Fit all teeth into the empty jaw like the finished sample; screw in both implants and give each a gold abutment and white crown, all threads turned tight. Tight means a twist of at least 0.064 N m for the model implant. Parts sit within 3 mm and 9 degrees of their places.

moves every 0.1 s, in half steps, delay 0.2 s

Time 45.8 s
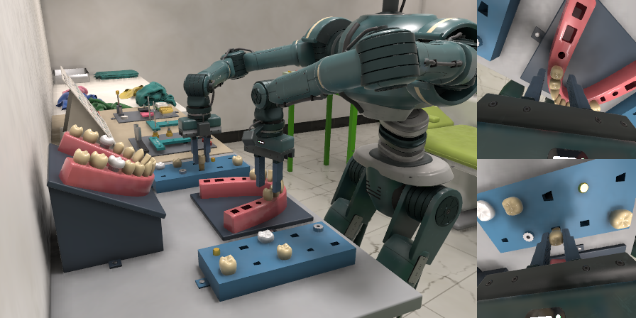C520 R471597535500600500592500540022e497539605 L515593473499600501428498570039e559516414

R548452455500446500500 L460498381500446500500
R563470442502446500500e484486459 L458502375500446500500
R568490437502448500500e483490449 L458502375498448500500
R570500435500448498500 L458500373498448500500
R568500437500448498500 L458500375498446500500
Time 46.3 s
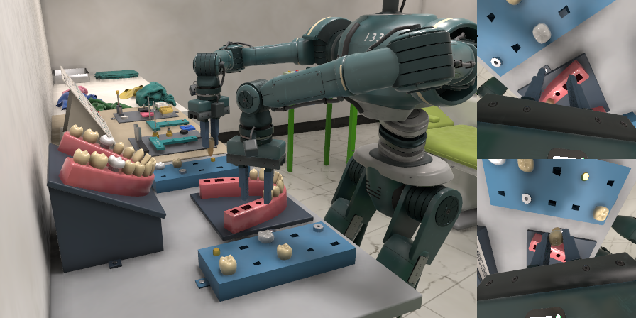C520 R483585524500600500563500578022e493534596 L505592444499600502404499529039e569518406

R561500444500448500500 L461500383500446500500
R552500453500448500500 L464502395498448500500
R541500462500448498500 L472510420498448500500
R530500473500450498500 L481514448498452502500
R515500487500470500500 L489510473498470502500
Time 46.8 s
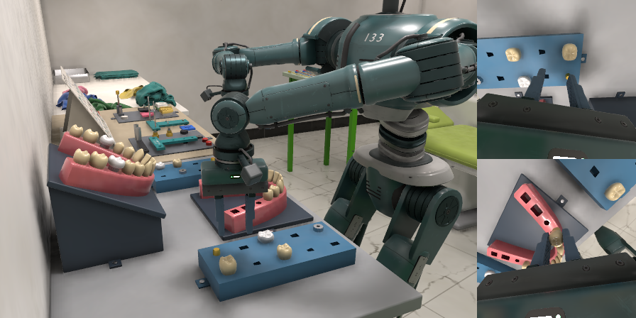C520 R499585509500600500519500598022e491535582 L495593413499600501402500479039e568521406

R506500495498490500500
hold
hold
hold
hold
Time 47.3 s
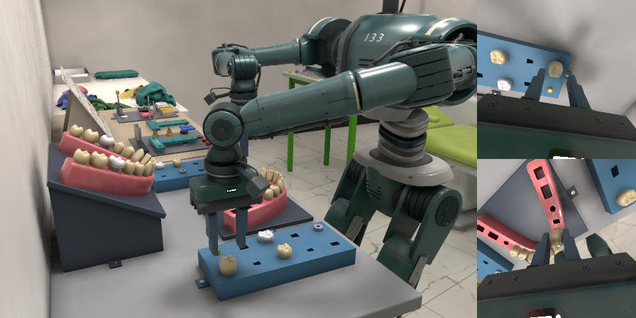C520 R502585507501600500500500600022e491535580 L493594408499600500408499462039e567522406

R500522500502500500500 L500514504e496500502
R500544500 L501530506e490504505
R500554500 L498538504e492512505
R500552500 L500536500e494518503
R500546500 L500530500
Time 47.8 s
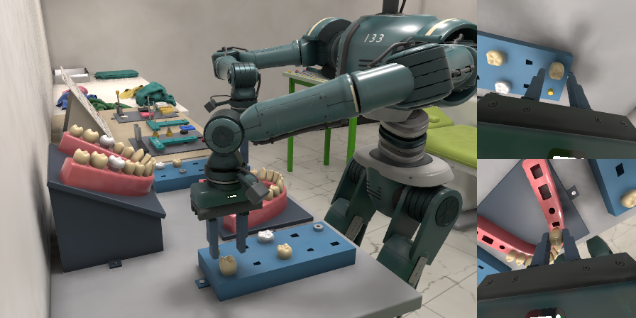C520 R502593507501600501500499600022e491538580 L493599409499600500408499462039e566523407

R500536500 L500526500
R500524500 L500516500
R500514500 L502510500
R500506500
L500502500
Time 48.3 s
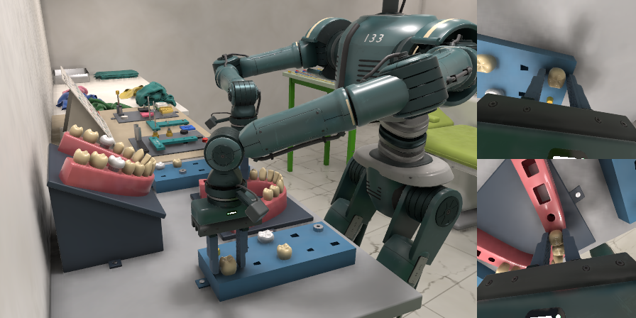C520 R502601507501600501500499600022e492543580 L493605409498600500408499462039e565527408

hold
hold
R500500500500500500517 L500500500500500500483
hold
hold
hold
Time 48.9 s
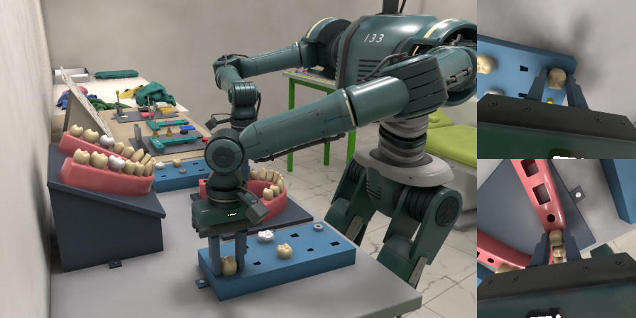C520 R502602507501600501500499600033e492543580 L493605409498600500408499462028e565527408

R500498500 L500498500
R500488500 L500490500
R500476500 L500478500
R500462500 L500464500
R498456504500504500500 L500454502500504500500
